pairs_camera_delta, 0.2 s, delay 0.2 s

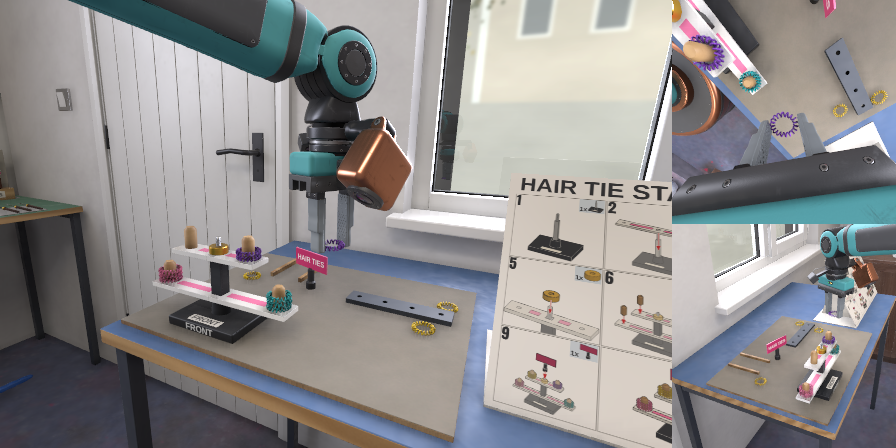R -7 23 486, -2 97 23, 74 -14 66, 37. Camera 1059, 3 -97 -23

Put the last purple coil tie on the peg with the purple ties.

position x=-101 y=-31 z=+16 rotation rx=+0.3 ry=-2.5 rz=-0.1 grip=-5
